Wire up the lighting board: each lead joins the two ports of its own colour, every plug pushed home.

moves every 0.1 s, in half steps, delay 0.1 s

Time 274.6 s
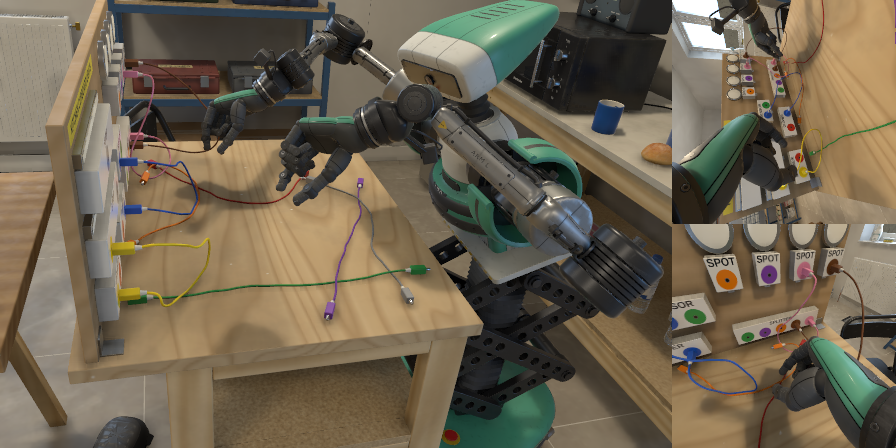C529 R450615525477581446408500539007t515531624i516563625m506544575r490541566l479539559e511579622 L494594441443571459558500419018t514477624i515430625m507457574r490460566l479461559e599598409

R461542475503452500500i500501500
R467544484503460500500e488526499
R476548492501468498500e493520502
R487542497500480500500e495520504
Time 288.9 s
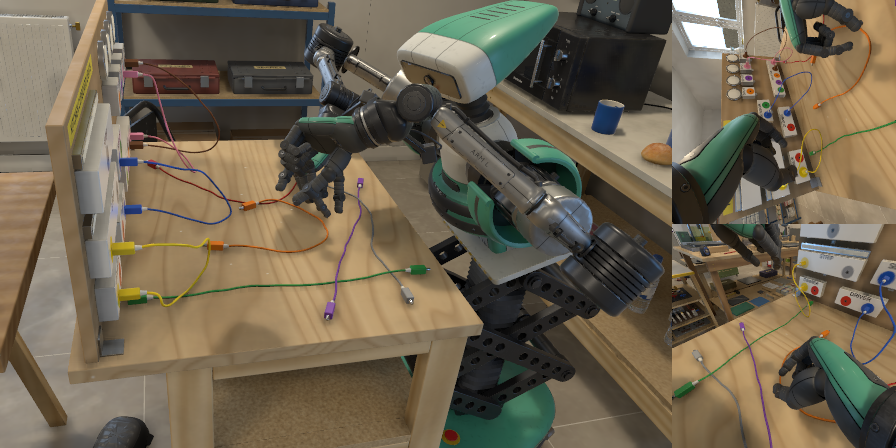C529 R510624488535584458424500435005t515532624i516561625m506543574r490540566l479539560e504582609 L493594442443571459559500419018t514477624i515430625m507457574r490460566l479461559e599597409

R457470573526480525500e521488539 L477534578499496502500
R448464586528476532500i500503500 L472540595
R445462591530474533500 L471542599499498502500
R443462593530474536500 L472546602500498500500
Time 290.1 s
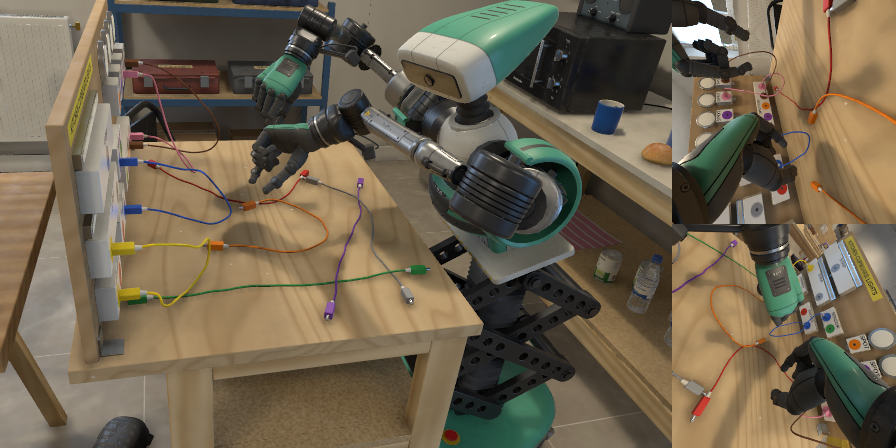C529 R477605541473596510463499407018t515524624i515570625m506543574r490540566l479539560e520584636 L476618496445569453564499423018t514477624i515430625m507457574r490460566l479461559e558580426

R447468598514474544500e547540554 L482546562498494503500e442500556
R449470595513476543500 L490540535499494504500
R453472587509478540500 L495530516500496503500
R463478567507482533500 L499514504
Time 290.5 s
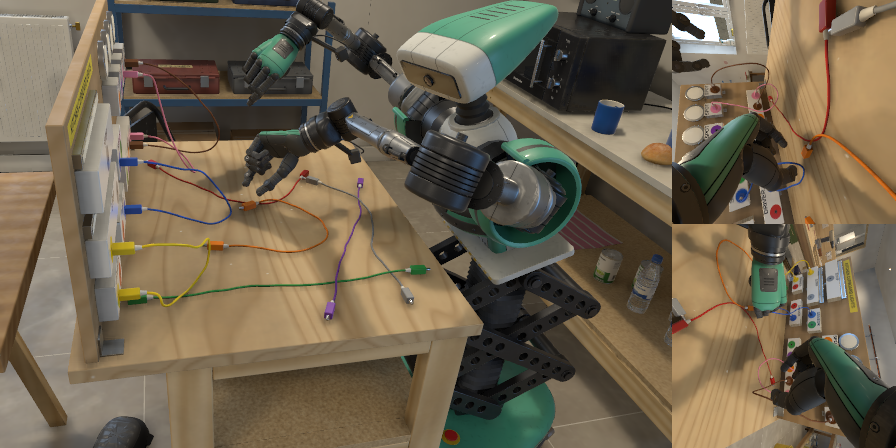C529 R465598561444582511480499402018t515524624i515570625m506543574r490540566l479539560e529592647 L472627509445567450567500426018t514477624i515430625m507457574r490460566l479461559e546580438

R475486546506488522500
R487492523504494511500
hold
hold
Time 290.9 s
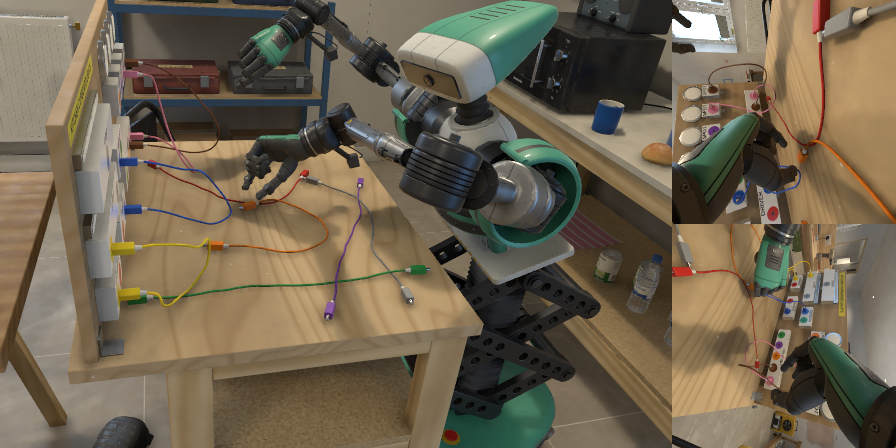C529 R459594571430571508490500401018t515524624i515570625m506543574r490540566l479539560e534597652 L471628510445567450568500426018t514477624i515430625m507457574r490460566l479461559e545581438

hold
hold
L494510495500496500500t501497500i500502500
L487522490497494500500t501495500i500504500
L489530491i500504500
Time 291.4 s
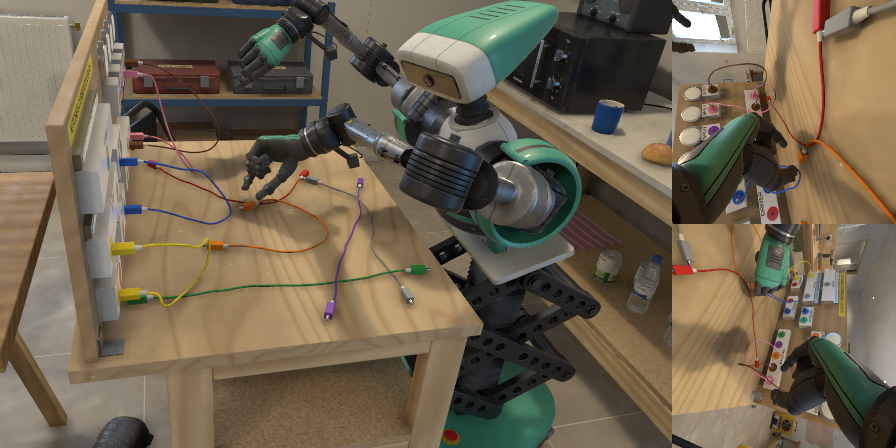C529 R459594571430571508489500401018t515524624i515570625m506543574r490540566l479539560e534597652 L471629509446567450568500427018t515476624i515430625m507457574r490460566l479461559e544581439

L495528496t500496500i500504500
L500518500t500496500i500504500
L500508500t500496500i500504500
L500500500t500496500i500504500
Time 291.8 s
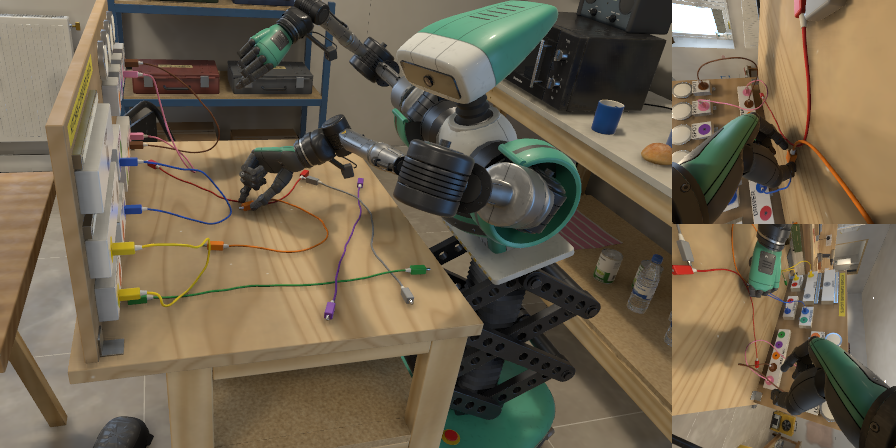C529 R459594571430571508489500401018t515524624i515570625m506543574r490540566l479539560e534597652 L470635508447567448570499428010t515471624i515435625m507457574r490460566l479461559e543584439

Lt499496500i500505500
Lt499496500i500505500
Lt500496500i501505500
Lt501500500i500501500
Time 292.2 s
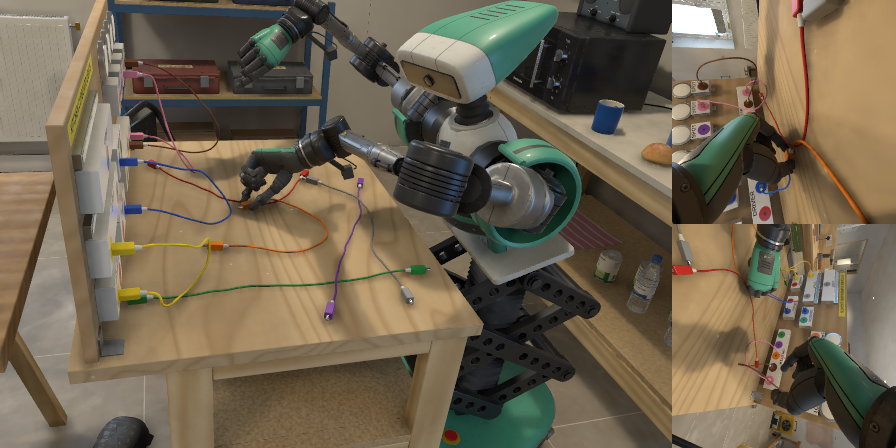C529 R459594571430571508489500401018t515524624i515570625m506543574r490540566l479539560e534597652 L469635508447567448569499428003t515466624i515440626m507457574r490460566l479461559e543584439

Lt501493498i501507498m500500499r500500499l500500499
L500500500t501487495i502513495m500500497r500500497l501500497
Lt502482493i503517493
Lm500500497r500500497
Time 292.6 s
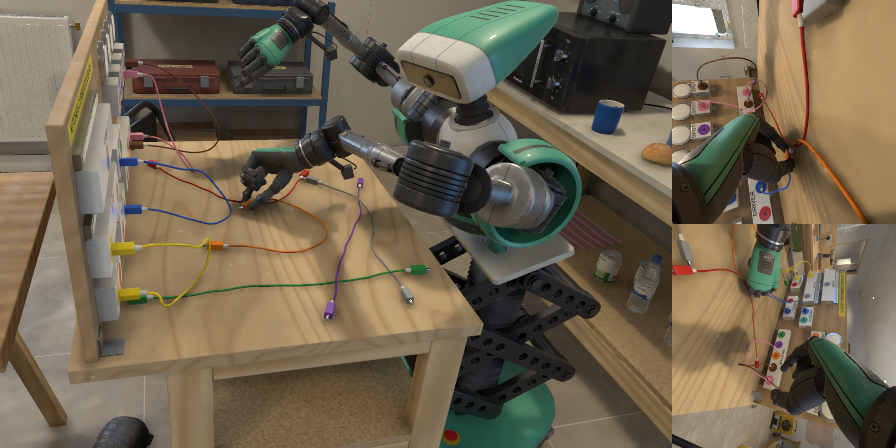C529 R459594571430571508489500401018t515524624i515570625m506543574r490540566l479539560e534597652 L469635508447567448569499428001t515465624i516441625m507457573r490460565l479461559e543584439

L502492501502502501500t502483494i503517493m500500497r500500497l501500498
L503482500503506502500m500500497l501500498
L496464505505512504500m500500497r500500497l500500498
L486450512508516503500m500500497r500500497l500500498e516488489
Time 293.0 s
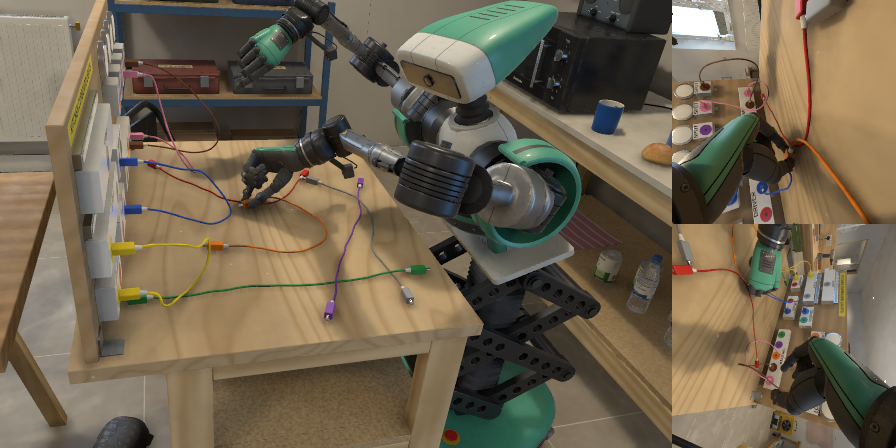C529 R459594571430571508489500401018t515524624i515570625m506543574r490540566l479539560e534597652 L470633508445567449568501427000t515464624i516442625m507456569r490460561l479461555e543584438

L471446531511520506500e506490499
L458452551511522506500m500500497r500499497l500499498e492492514
L442466559509522507500
L424480552509522507500
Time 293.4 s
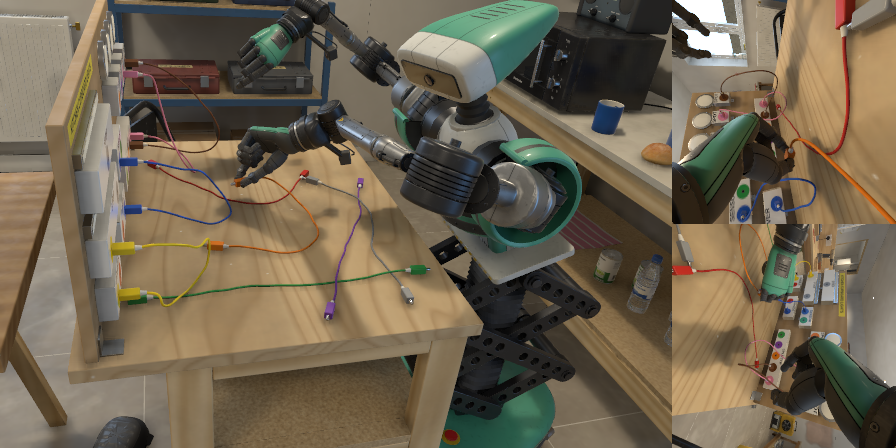C529 R459594571430571508489500401018t515524624i515570625m506543574r490540566l479539560e534597652 L463623516436567463557508418000t515464624i516442625m507456565r490460558l479460553e543582440

L407492532512522507500m500499498r500499499l500499499
L395500505512524507500e477526517
L389504487512522507500
L389504483511522506500r499499499l500499499
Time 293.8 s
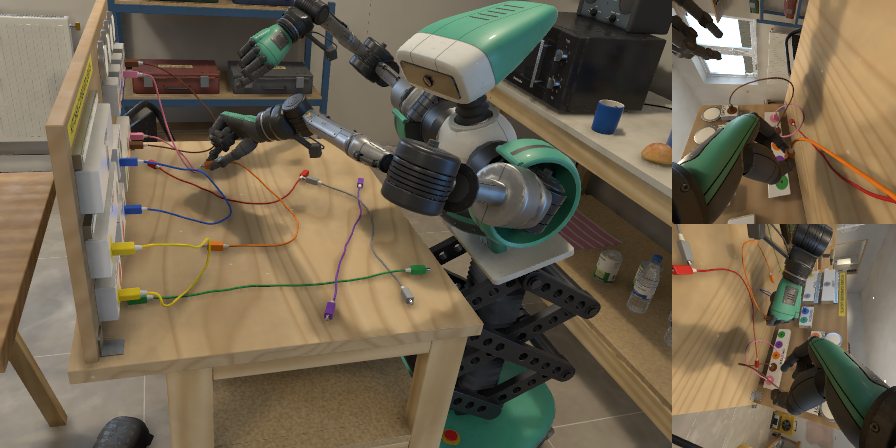C529 R459594571430571508489500401018t515524624i515570625m506543574r490540566l479539560e534597652 L443621521429566477543516411001t515464624i516442625m507455563r490459557l478459552e538587444

L401508491511520506500
L417506509509518507500
L437508529508514506500
L455508549505510504500
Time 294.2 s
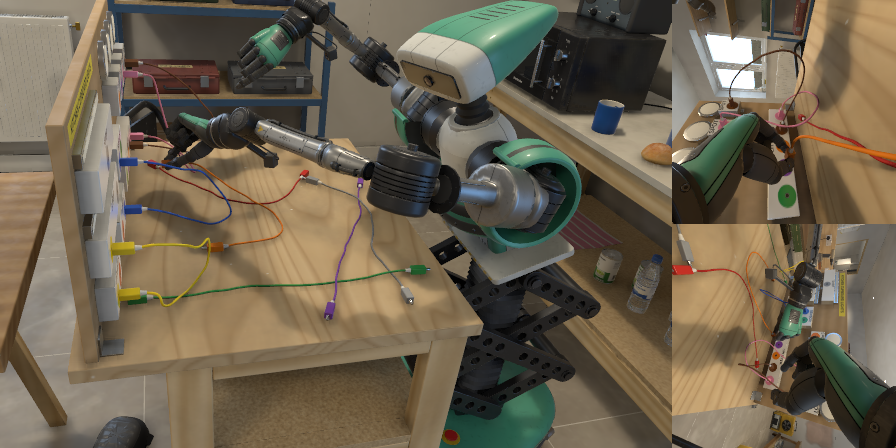C529 R459594571430571508489500401018t515524624i515570625m506543574r490540566l479539560e534597652 L425623521425565491530523408001t515464624i516442625m507455563r490458556l478458551e531592452

L471508551504508501500
L481506541
L490504523502502501500
hold
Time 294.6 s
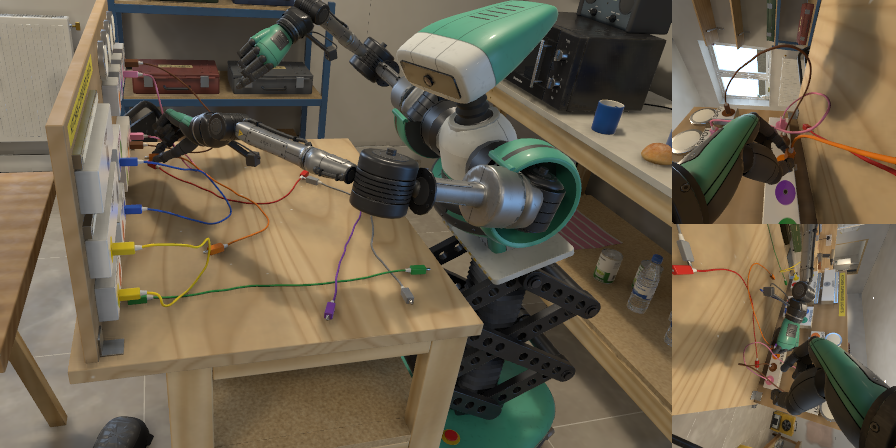C529 R459594571430571508489500401018t515524624i515570625m506543574r490540566l479539560e534597652 L419624529424565496526525407001t515464624i516442625m507455563r490458556l478458551e528597459

hold
L500498500
hold
hold
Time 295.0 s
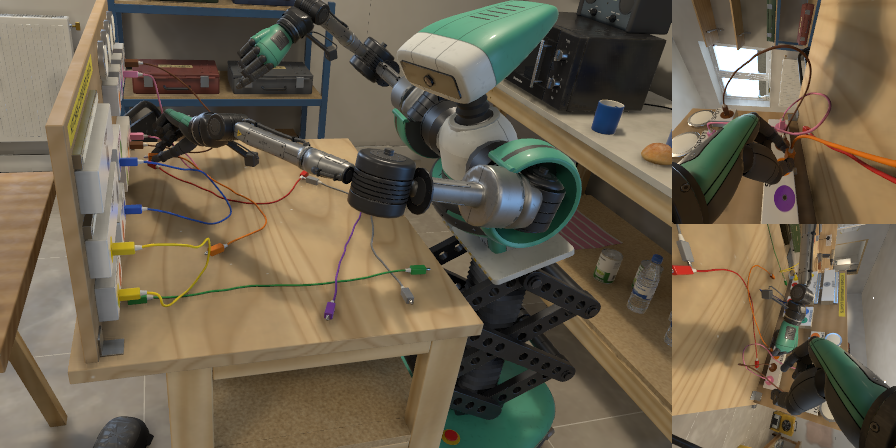C529 R459594571430571508489500401018t515524624i515570625m506543574r490540566l479539560e534597652 L418624531424565497526525407001t515464624i516442625m507455563r490458556l478458551e527597460

hold
L483492499
L467488497
L467492497
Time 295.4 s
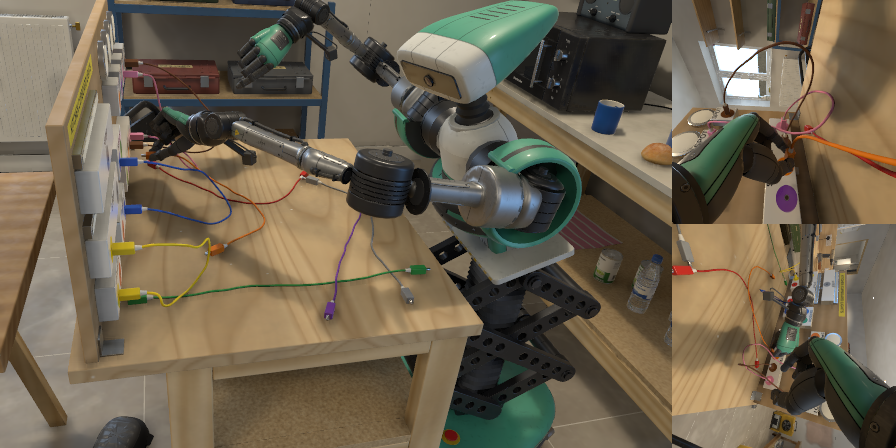C529 R459594571430571508489500401018t515524624i515570625m506543574r490540566l479539560e534597652 L416623531424565497526525407001t515464624i516442625m507455563r490458556l478458551e527598462

L478496496
L485496496500500503500
L488498496
L488502496
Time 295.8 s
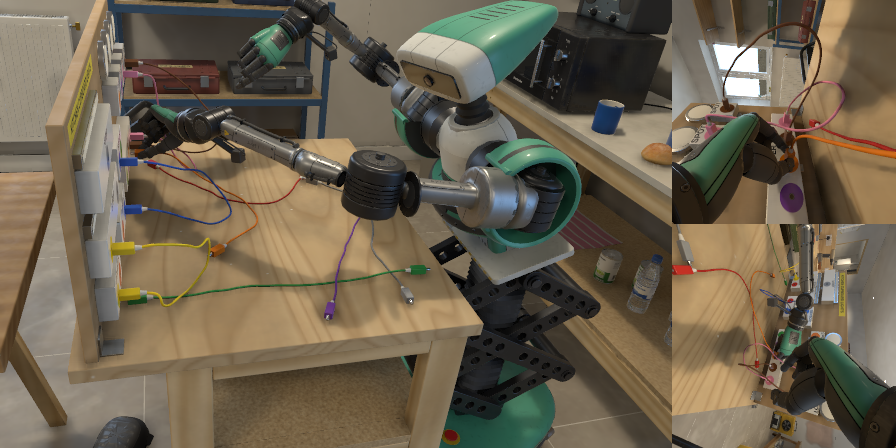C529 R459594571430571508489500401018t515524624i515570625m506543574r490540566l479539560e534597652 L411623530424564497525526407001t515464624i516442625m507455563r490458556l478458551e525602467

L488502493
L489502494
hold
hold
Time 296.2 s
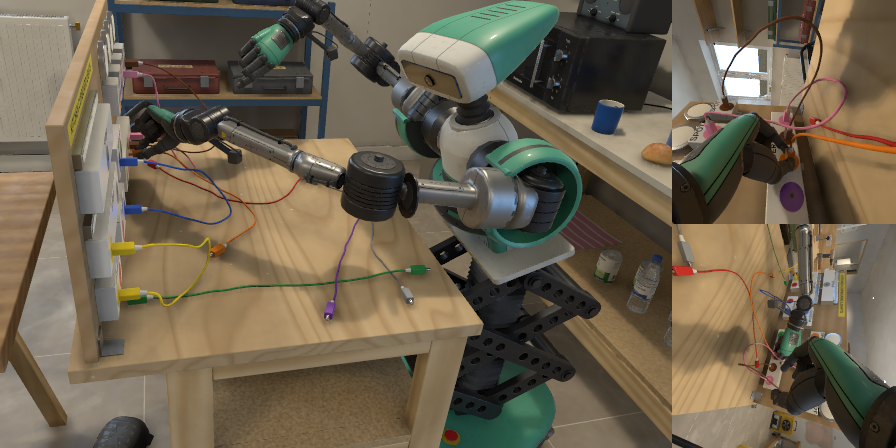C529 R459594571430571508489500401018t515524624i515570625m506543574r490540566l479539560e534597652 L411623529424565497525526407001t517465624i516442625m507455563r490458556l478458551e525603469

hold
L491504493t502474489i505525488r500499500
L486506489t503467484i507532483
L484508488t503466483i507532482
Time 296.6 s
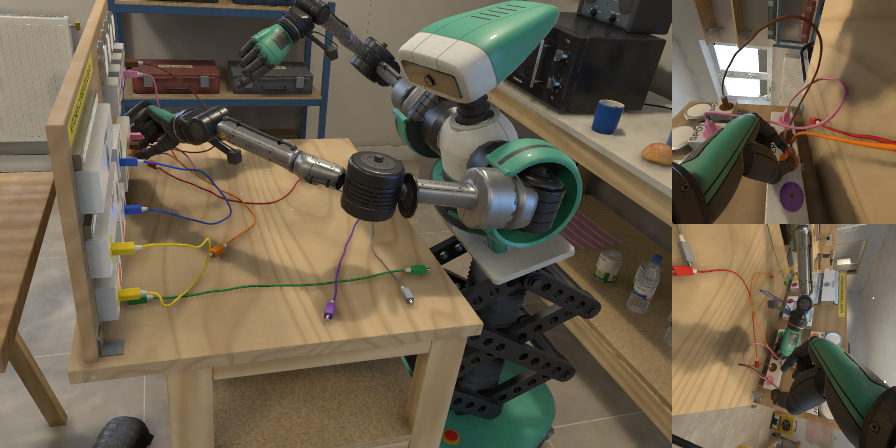C529 R459594571430571508489500401018t515524624i515570625m506543574r490540566l479539560e534597652 L410623529424565497525526407000t517464624i516443625m507455563r490458556l478458551e525603469

L483508487
L479508484
L478510483
hold
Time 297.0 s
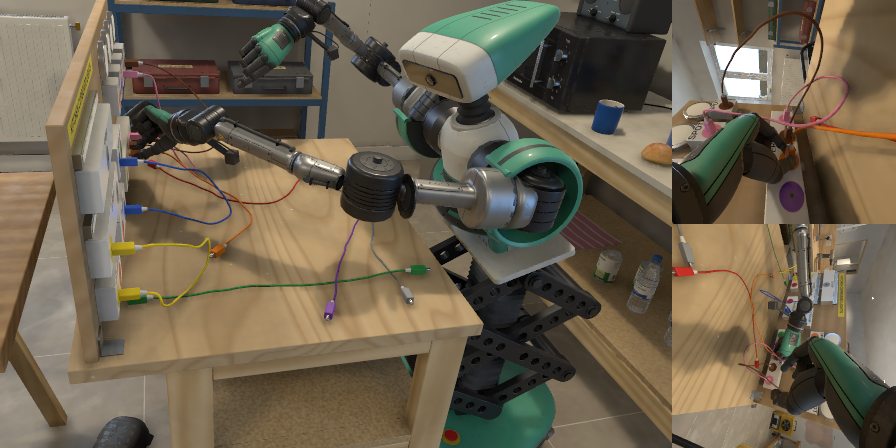C529 R460594571430571508489500401018t515524624i515570625m506543574r490540566l479539560e534597652 L409623529424565498524526407000t520463623i516442625m507455563r490457556l478458551e524605471

R494504498500500500500
hold
hold
hold
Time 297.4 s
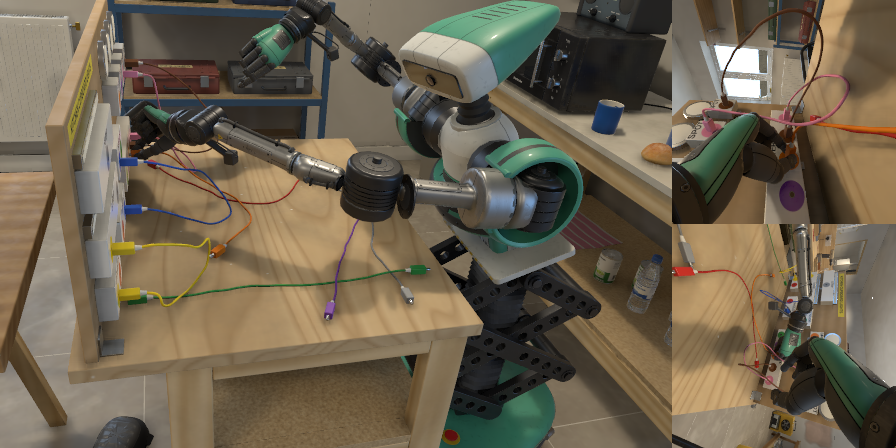C529 R460594571429570508489500401018t515524624i515570625m506543574r490540566l479539560e534597652 L409623529424564498524526406000t522462623i516442625m507455563r490457556l478458551e524605472

L490508487
L495506486e501490488
hold
L494506488
hold
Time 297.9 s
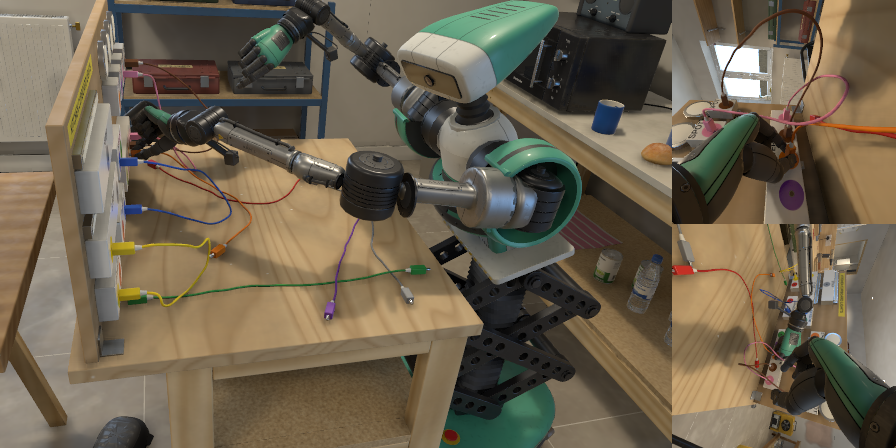C529 R459594571430571508489500401018t515524624i515570625m506543574r490540566l479539560e534597652 L409623529424564498524526407000t521461623i516441625m507455563r490457556l478458551e524603470

hold
L493506487
L491506485
L488508483
L485510481
L480510477
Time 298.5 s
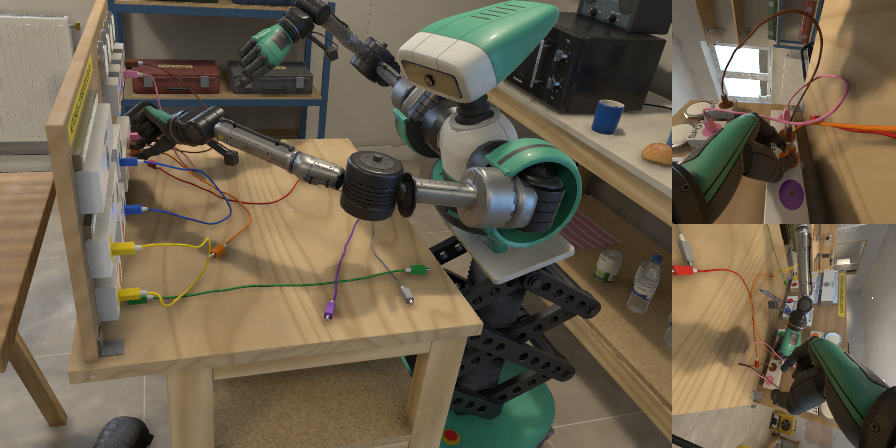C529 R459594571429570508489500401018t515524624i515570625m506543574r490540566l479539560e535597652 L409623529423564498524526407000t521461623i516441625m507455563r490457556l478458551e524604470

L477512474
hold
hold
hold
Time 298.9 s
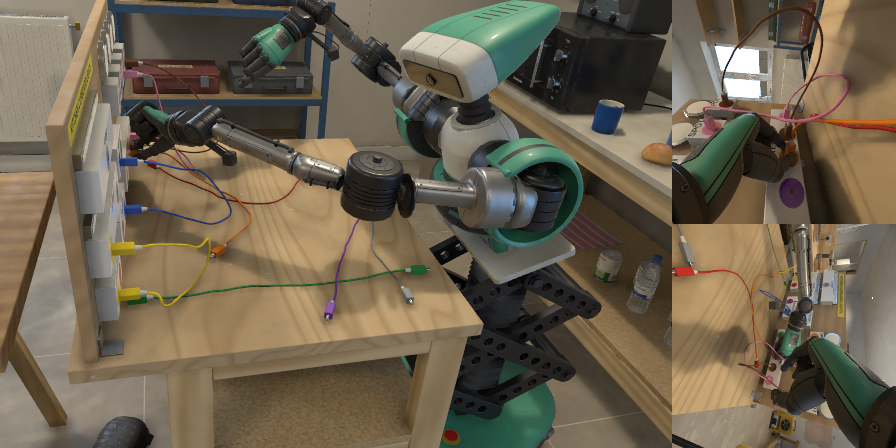C529 R460594571429570508489500401018t515524624i515570625m506543574r490540566l479539560e535597652 L408623528424564499524526406000t523459622i516440625m507455563r490457556l478458551e524605472

L489508481
R494502498 L497506485
L497506485
hold
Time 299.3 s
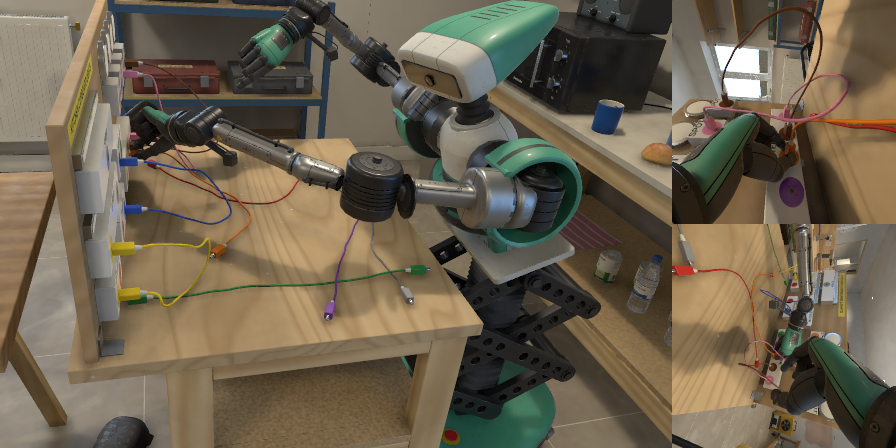C529 R459594571430571508489500401018t515524624i515570625m506543574r490540566l479539560e534597652 L409623528423564498524526406000t522459622i515439626m507455563r490457556l478458551e524604470

hold
L495506484
L496506482
L496506482
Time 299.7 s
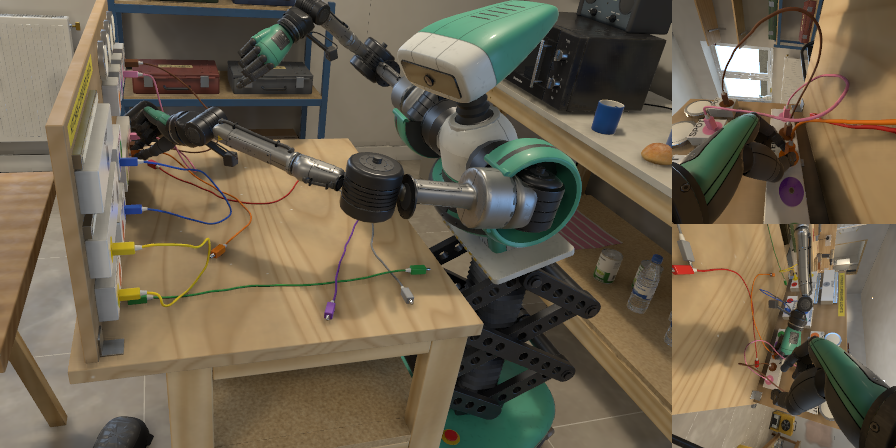C529 R459594571430571508489500401018t515524624i515570625m506543574r490540566l479539560e534597652 L409623528423564498524526407000t522459622i515438626m507455563r490457556l478458551e524604469

hold
hold
hold
L493506482
L491508483
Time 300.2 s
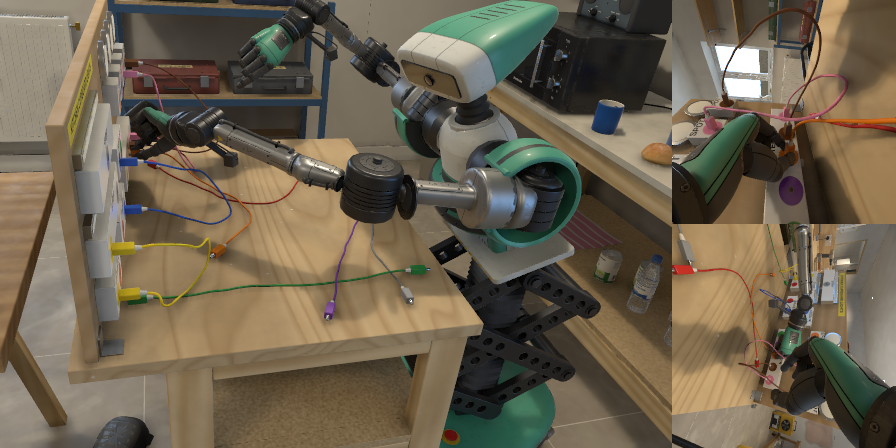C529 R459594571430571508489500401018t515524624i515570625m506543574r490540566l479539560e534597652 L409624528423564498524526407000t521458622i515438626m507455563r490457556l478458551e524604469

L487510480
L484510478
L481512475
L480514474
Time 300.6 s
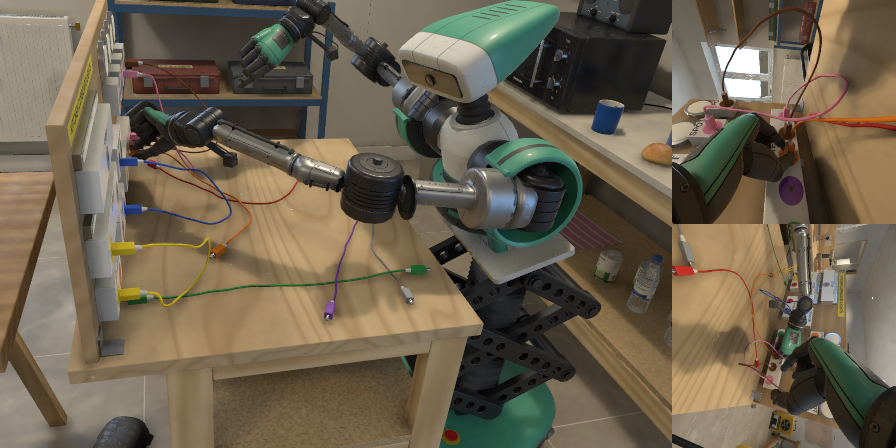C529 R460594572429570508489500401018t515524624i515570625m506543574r490540566l479539560e535597652 L409624527423564499523526406000t522457622i515437626m507455563r490457556l478458551e524605470

L479516471
L479516471
hold
Lt498475486i508539480
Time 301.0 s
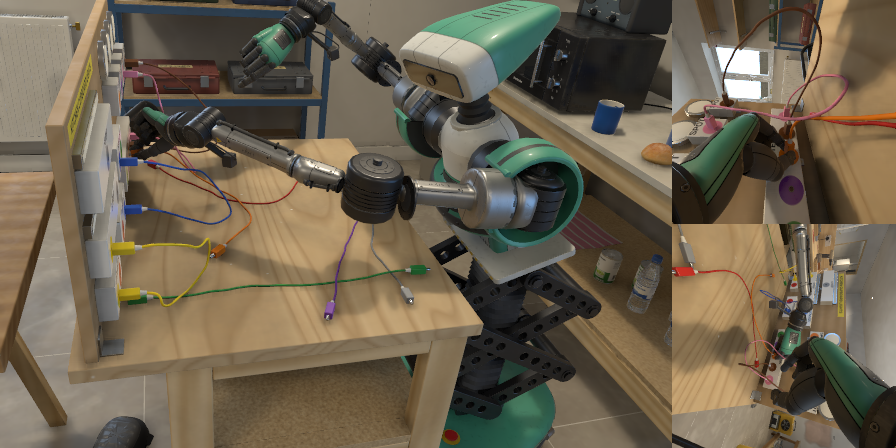C529 R460594572429570508489500401018t515524624i515570625m506543574r490540566l479539560e535597652 L409624527423564499523526406000t522457621i515437626m507455563r490457556l478458551e524606471

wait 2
L486512479
L494508485
L495508486
hold
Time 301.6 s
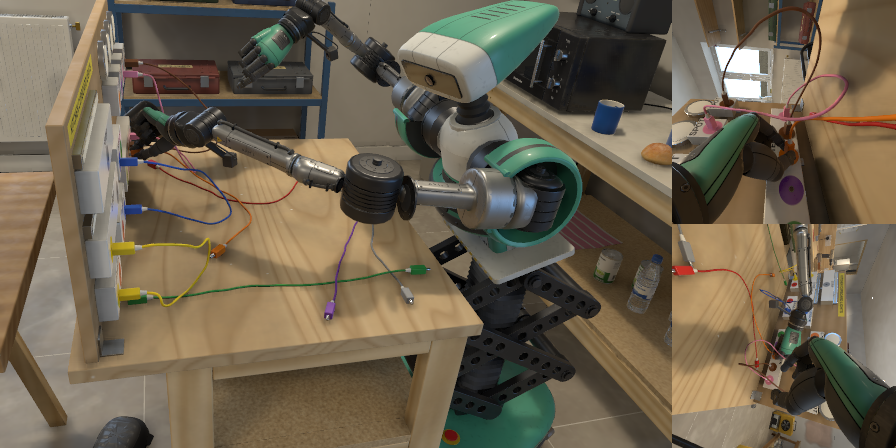C529 R459594571430571508489500401018t515524624i515570625m506543574r490540566l479539560e534597652 L409624527423564498524526406000t522457621i515437626m507455563r490457556l478458551e524605470

hold
hold
hold
hold
L498504493t497478489i507535483l500500501
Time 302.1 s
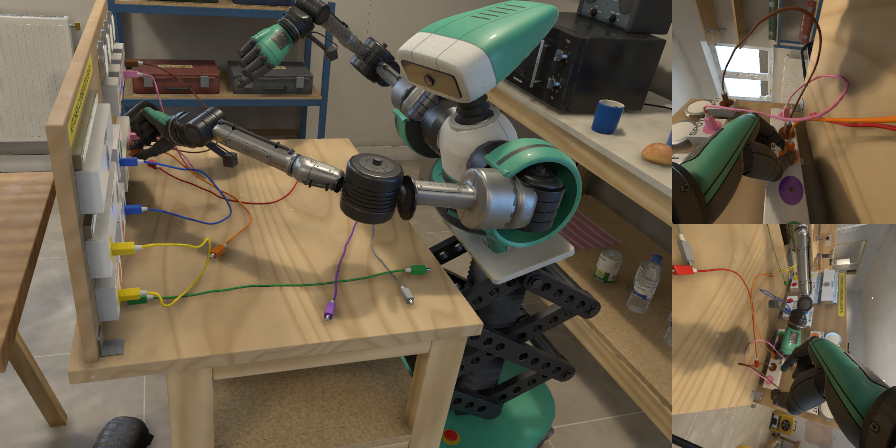C529 R459594571430571508489500401018t515524624i515570625m506543574r490540566l479539560e534597652 L409624527423564498524526407000t522457621i515437626m507455563r490457556l478458551e524605469

L503500500t495494497i504520492m500501504r500501502
L503500500t494512502i501500499m499501509r500502505l501501504
Lt494518502i500493499m499501507r500502509l501502505
L508492499t494517502i499490500
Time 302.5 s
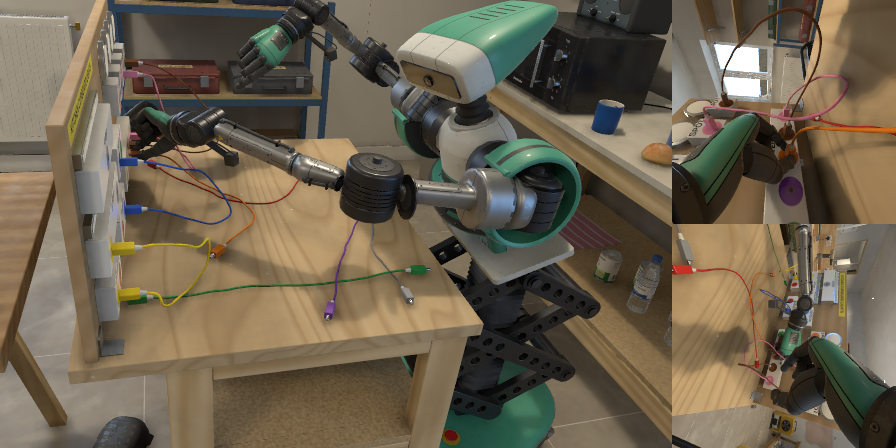C529 R459594571430571508489500401018t515524624i515570625m506543574r490540566l479539560e534597652 L409624528423564497525526407002t518464623i516438625m506457569r490459559l478459553e525604469

L523486503t497512501i498491500m500500502
L545476507t499504500i499497500m500500502r500500502l500500502e517452455
L562468508498498499500m500500502e525434448
L582466508497498498500t500499500i500502500m500500502l500500502e534420446
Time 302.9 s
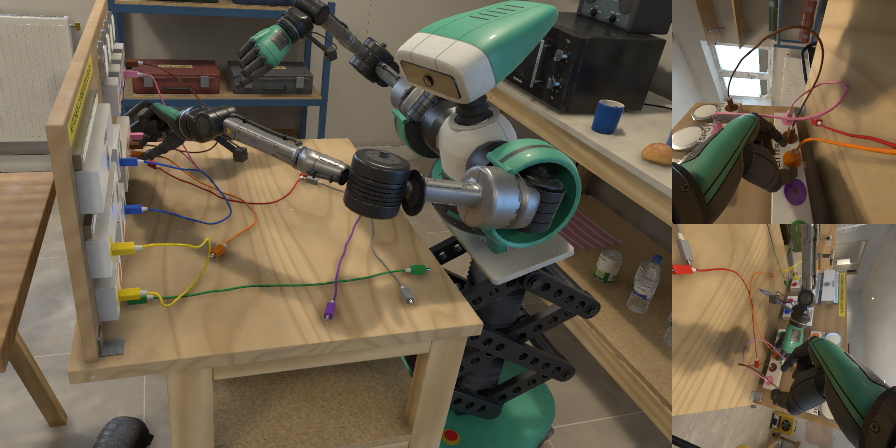C529 R459594571430571508489500401018t515524624i515570625m506543574r490540566l479539560e534597652 L417619529423564496526525407020t515477624i515429625m506457572r490460566l478460557e527595461

R501500498 L596470506496496495500m500500502e543422445
R494508488502498501500 L606474501496494495500
R487516475506494502500 L610476494495490494500
R474528455512490504500 L609474480495490494500l501501501
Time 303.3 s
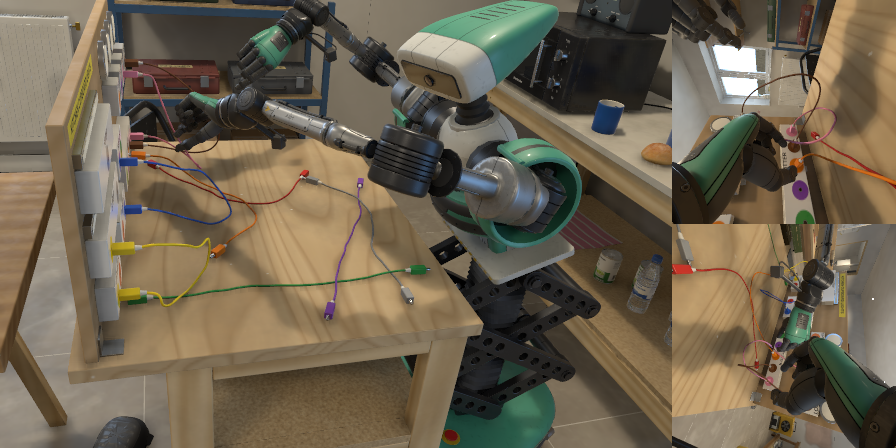C529 R458595570429570508490501400018t515524624i515570625m506543574r490540566l479539560e534597652 L434614530424565492529523407019t515477624i515430625m506457574r490460566l478460559e534584453

R466540436515486507500 L603472466495490494500e555464442
R463550421518482509500 L593472445494490495500e562468439
R462552418519480512500e449476455 L584472431494490495500e569474437
R460552418519480512500 L574474418494490495500e573484435
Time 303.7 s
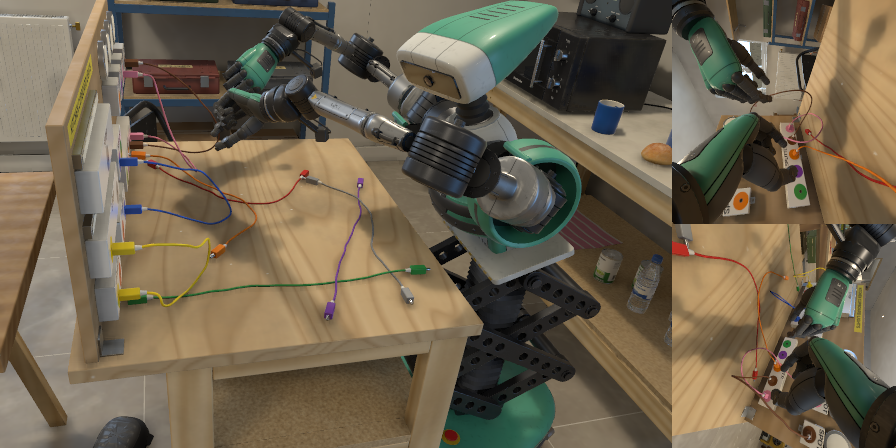C529 R451603557425566508500512401018t515524624i515570625m506543574r490540566l479539560e526594646 L454608522427566485536519409018t515477624i515430625m506457574r490460566l479461559e545576441

R454550422517482513500 L564474408495492494500e575494436
R441550429517482513500 L554476400493492492500e575504439
R431544439516480515500 L548476395493490492500e577510443
R422544450516480515500 L544478395494490495500e572524447
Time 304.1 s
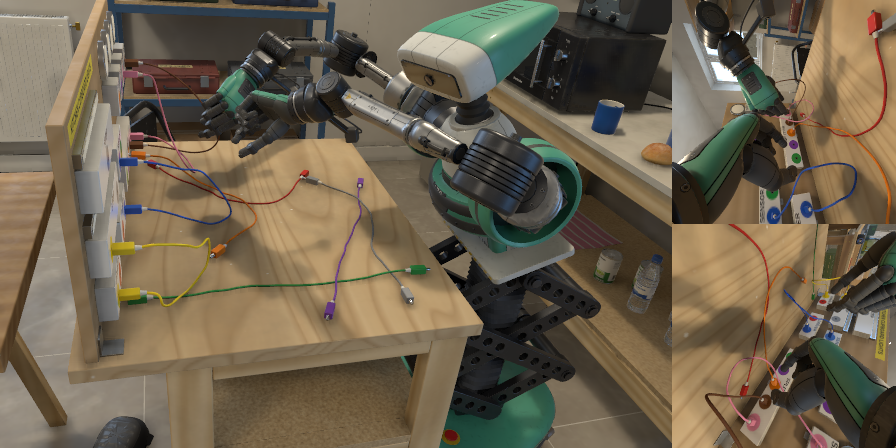C529 R440613541419559506511525404018t515524624i515570625m506543574r490540566l479539560e515590635 L467604503430568478542514410018t515477624i515430625m506457574r490460566l479461559e560575428

R418538459515480517500 L539478394494490495500e566540447
R418534469514482518500 L536478391494490495500
R426532481512482517500 L534482390495490494500
R445522490509486515500 L534480390494490495500
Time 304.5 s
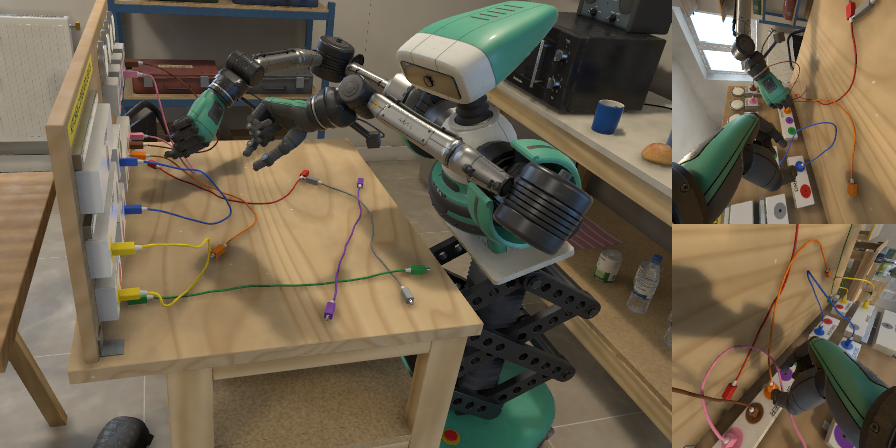C529 R422621533412548500521537410018t515524624i515570625m506543574r490540566l479539560e506593622 L476600479434569470549509413018t515477624i515430625m506457574r490460566l479461559e578583416

R465514496507490511500 L537480390494492495500
R484506498502494507500 L540480392494492495500
L542482393495490494500
L546484399495490494500
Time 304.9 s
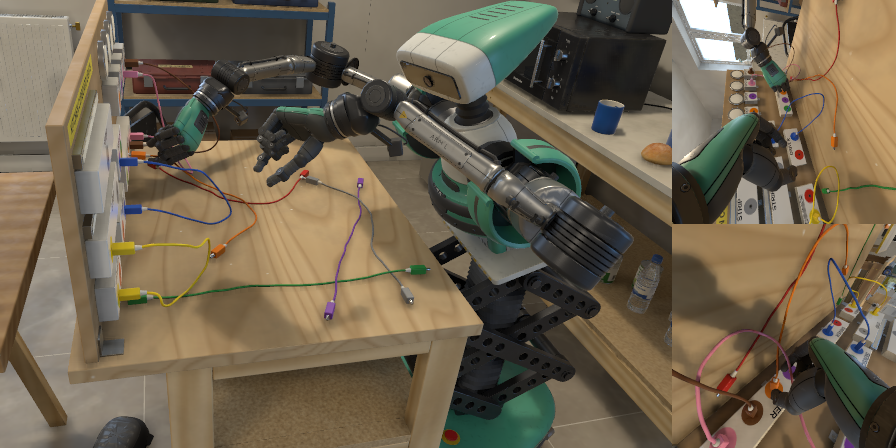C529 R418623532410544496524541412018t515524624i515570625m506543574r490540566l479539560e504595619 L485597457438570464554505416018t515477624i515430625m506457574r490460566l479461559e590591411

R500498503 L545484409494492495500
L538488431495494496500
L527492455497496498500
L514496478
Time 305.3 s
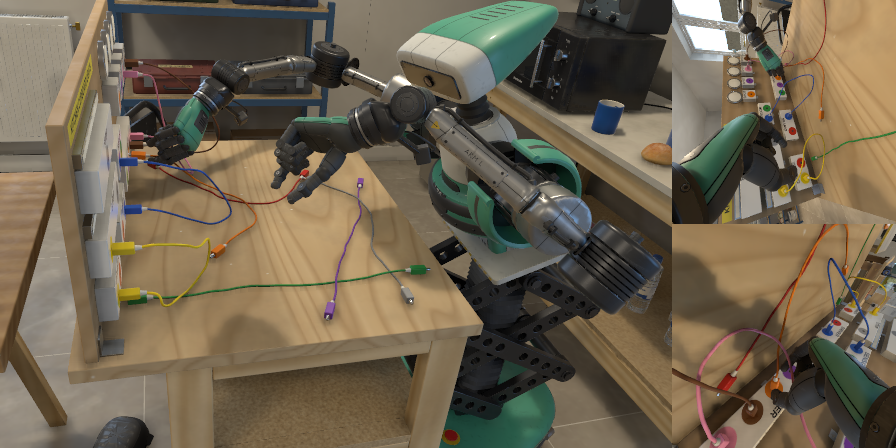C529 R418623532410544496524541412018t515524624i515570625m506543574r490540566l479539560e504595620 L493594442442571460558501418018t515477624i515430625m506457574r490460566l479461559e599597409

L505498491498498499500
hold
hold
hold
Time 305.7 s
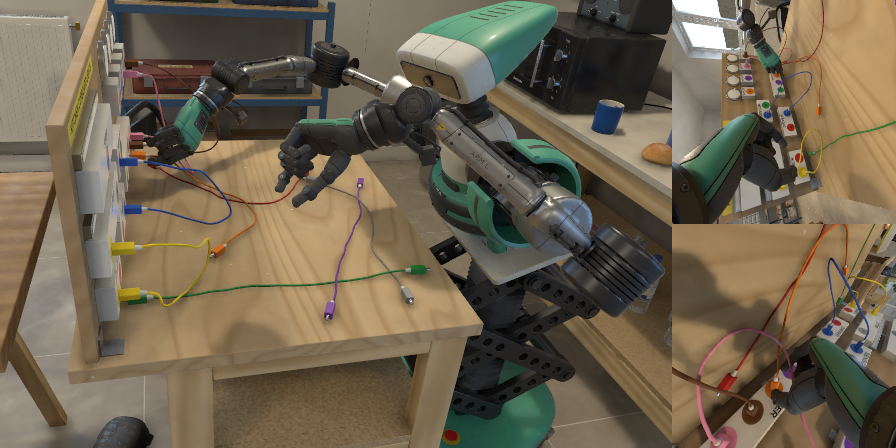C529 R418623532410544496524541412018t515524624i515570625m506543574r490540566l479539560e504595620 L493594441442571459559500419018t515477624i515430625m506457574r490460566l479461559e599597409

R491504498t500506500i500495500
R481508498
R477510497i500495500
R480508500t500504500i500495500e496498489
R487504500t500504500i500495500
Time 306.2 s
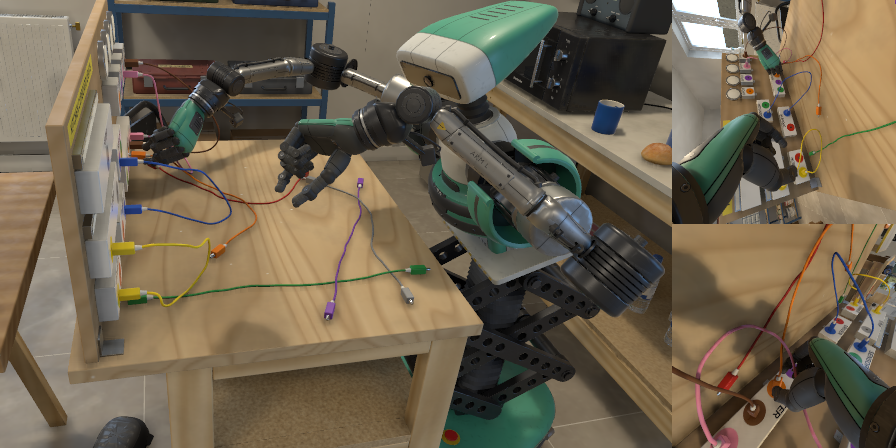C529 R414624532410544496524541412010t515530624i515565626m506543574r490540566l479539560e503595617 L493594441443571459559500419018t515477624i515430625m506457574r490460566l479461559e599597409

R493500499i500495500 L502498501
Rt500504500i500494500
R500500500t500504500i501494500
Rt500504500i500498500
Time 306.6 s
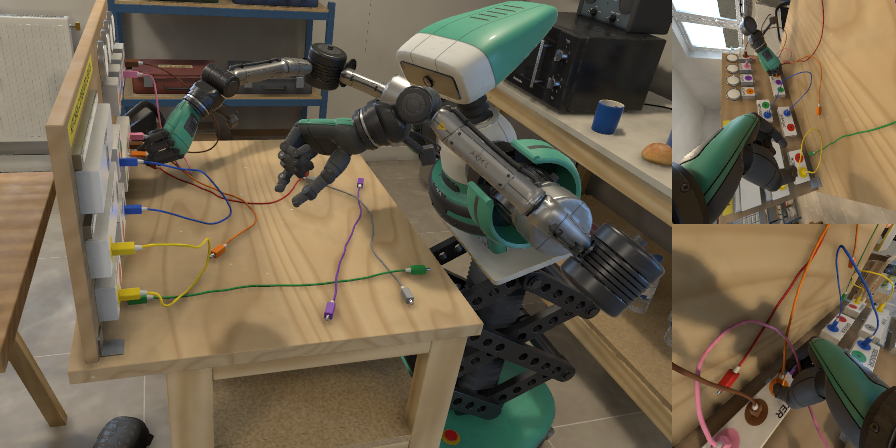C529 R413625531410544496524541412004t515533624i515560626m506543574r490540566l479539560e503595616 L493594441443571459559500419018t515477624i515430625m506457574r490460566l479461559e599597409

Rt501508498i502491497r500500499l500500499
Rt502521492i504478491m500500497r500500497l500500498
Rt504532485i507467483l501500497
Rt504534484i506466482m500500497r500500497
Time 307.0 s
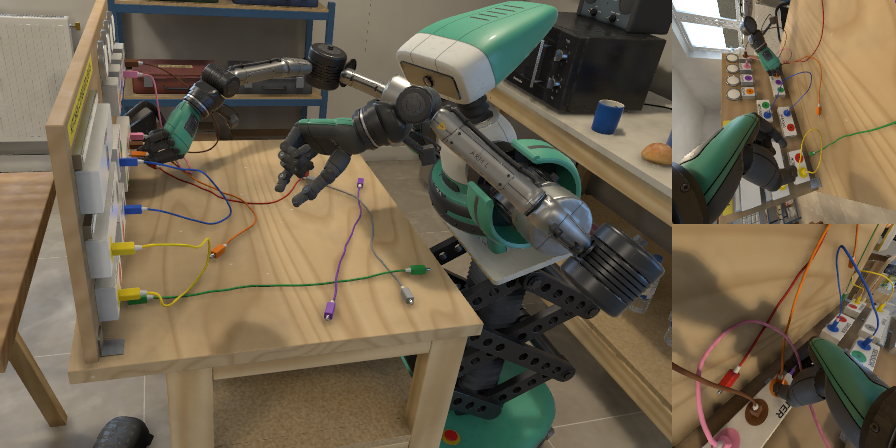C529 R413625532410544496524541412001t515535625i517558626m506543574r490540565l479539559e503595617 L493594441443571459559500419018t515477624i515430625m506457574r490460566l479461559e599597409

Rm500500497r500500497l501501497
Rm500500497
R500496500m500500497r500500497l500500498
R500492500i507466482m500500497r500500497l500500498
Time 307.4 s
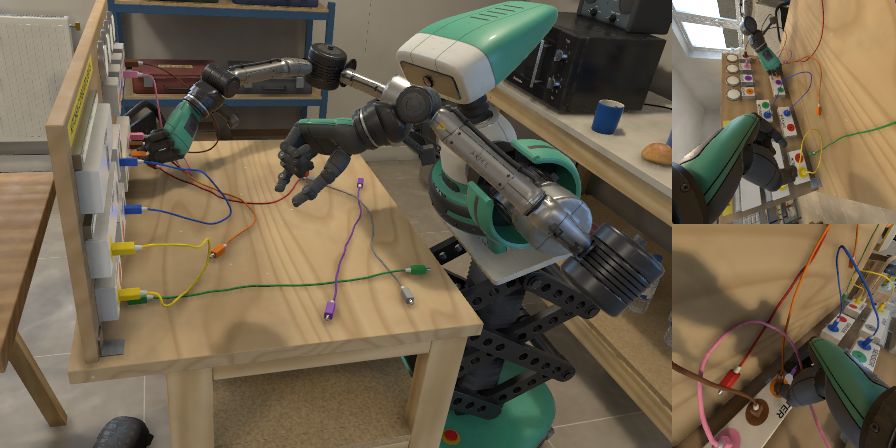C529 R413625532410544496523541412000t514536624i516557626m506544570r490540562l479540555e503595617 L493594441443571459559500419018t515477624i515430625m506457574r490460566l479461559e599597409

R500492500
Rm500500497r500501497l500501498
hold
Rt506534483m500500497l500501498
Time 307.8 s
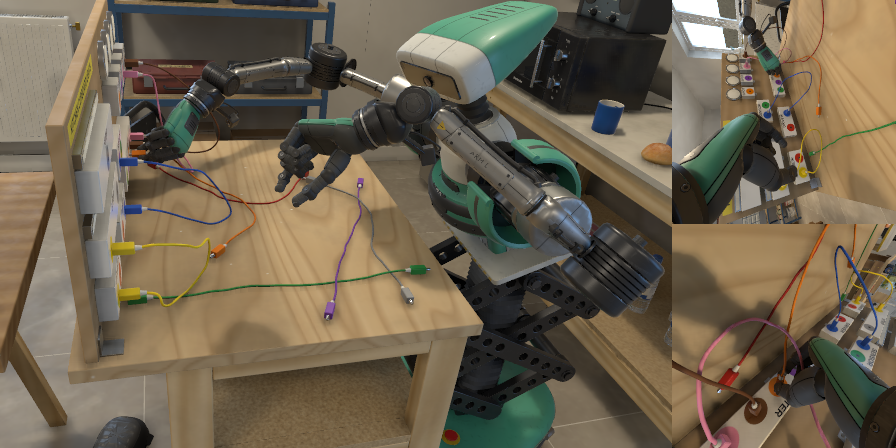C529 R413624532410544496524541412000t514535624i516556626m506544567r490540559l479540553e503595617 L493594441443571459559500419018t515477624i515430625m506457574r490460566l479461559e599597409

hold
Ri507466481m500501498r500501499l500501499
R494498501
R490500500
R489500501t505534484r499501499
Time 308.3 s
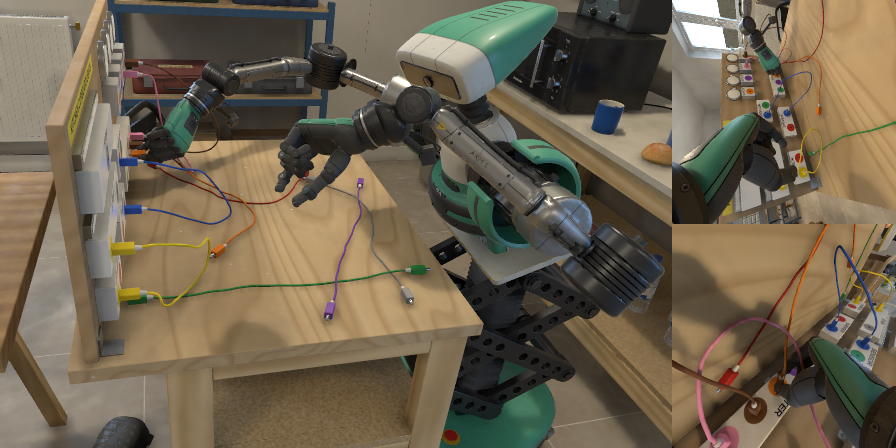C529 R413624532410544496524541412000t514536624i516557626m506545563r490542557l478541551e503595617 L493594441443571459559500419018t515477624i515430625m506457574r490460566l479461559e599597409

hold
hold
R490502503t505535483i507464480
R489502504t505536482i507464479
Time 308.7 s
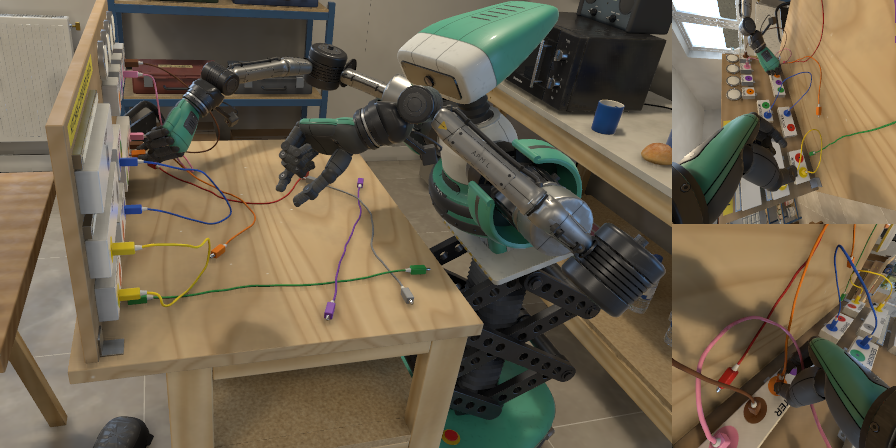C529 R413624532410544496524541412000t514536624i516557626m506545563r490542556l478541551e502595616 L494594441442571459559500419018t515477624i515430625m506457574r490460566l479461559e599597409

R484502505
R479502504
R476502504
R472502504
